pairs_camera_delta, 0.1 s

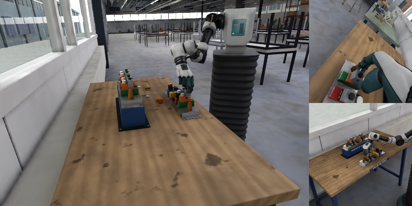R 178 -70 1020, 6 93 36, 20 34 -92, 21, tips 14 28 124, 23 64 126, 6 65 125, -10 43 56, -22 41 51. Base. Camera 1327, -4 -93 -37

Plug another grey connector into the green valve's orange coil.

position x=+0 y=+6 z=+3 rotation rx=+0.0 ry=+0.1 rz=+0.0 grip=-15 thumb thumb_x=+5 thumb_y=+34 thumb_z=-14 index index_x=-3 index_y=-19 index_z=-7 middle middle_x=+0 middle_y=-17 middle_z=-7 ring ring_x=+0 ring_y=+0 ring_z=+0 little little_x=+0 little_y=+0 little_z=+0
